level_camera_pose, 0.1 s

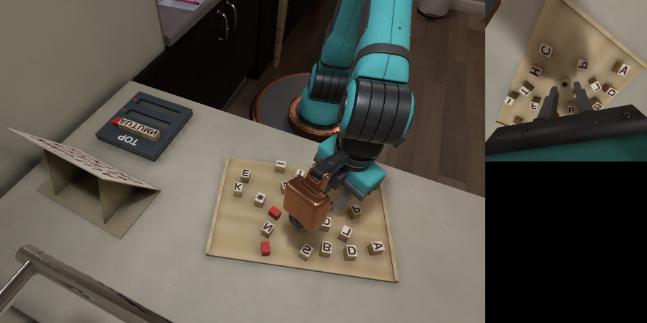R 190 520 321, 0 100 0, 61 0 -79, 30. Camera 1363, 1 79 61, 100 -2 0
R547630330500600500561500421030

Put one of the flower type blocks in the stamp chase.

R547633331
